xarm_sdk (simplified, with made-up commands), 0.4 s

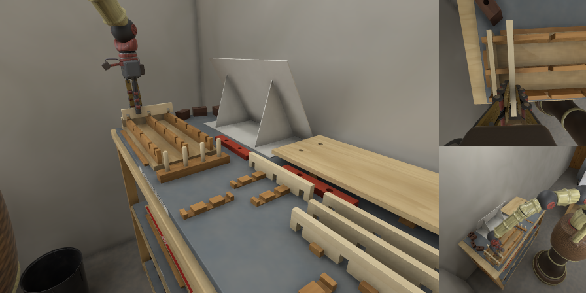R 335 690 109, 0 0 -100, 29 -96 0, 11. Base. Camera 432 -278 321, 21 90 -38, 97 -24 -3
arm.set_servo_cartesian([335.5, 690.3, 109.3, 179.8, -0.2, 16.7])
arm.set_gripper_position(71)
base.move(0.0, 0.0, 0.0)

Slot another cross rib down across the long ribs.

arm.set_servo_cartesian([334.9, 689.9, 85.2, 179.8, -0.7, 16.9])
arm.set_gripper_position(2)
